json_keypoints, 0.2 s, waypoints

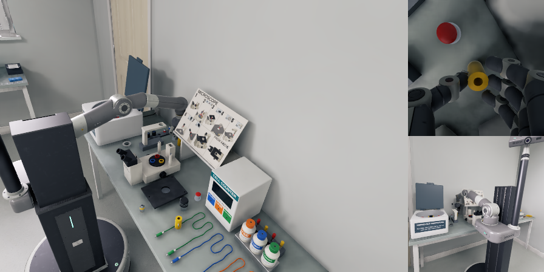R 117 -782 850, 4 -9 -100, -62 -78 5, 27, tips 0 -23 174, 30 22 177, 0 27 178, -30 21 177. Base. Camera -1056 34 1844, 62 -55 -56, -60 -79 12
{"arm": {"points": [112.4, -770.8, 969.4, 131.7, -763.3, 848.9, 102.7, -799.9, 851.1], "thumb": [0.0, -23.4, 174.2], "index": [30.3, 22.0, 176.6], "middle": [0.0, 26.7, 177.8], "ring": [-30.3, 21.2, 176.7]}, "base": [0.0, 0.0, 0.000]}

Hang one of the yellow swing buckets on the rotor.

{"arm": {"points": [112.4, -771.1, 970.0, 127.0, -769.4, 849.9, 107.3, -794.2, 851.3], "thumb": [0.0, -19.0, 172.7], "index": [30.3, 20.6, 176.8], "middle": [0.0, 19.2, 176.4], "ring": [-30.3, 19.9, 176.8]}}
